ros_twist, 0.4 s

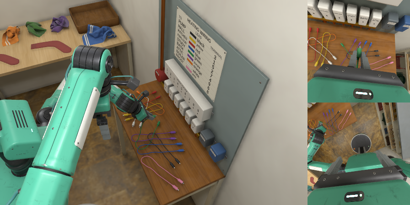R 348 6 1533, 0 0 -100, 0 -100 0, 110. L 529 366 1064, 60 14 -79, 23 -97 0, 14. Base. Camera 417 -467 2110, 10 66 -74, 99 -16 -1

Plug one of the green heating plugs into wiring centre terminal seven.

right_twist: {linear: {x: 0.000, y: 0.000, z: 0.000}, angular: {x: 0.00, y: 0.00, z: 0.00}}
right_gripper: {position: 0.110}
left_twist: {linear: {x: -0.014, y: -0.053, z: 0.162}, angular: {x: 0.01, y: 0.01, z: -0.72}}
left_gripper: {position: 0.000}
cmd_vel: {linear: {x: 0.000, y: 0.000}, angular: {z: 0.000}}
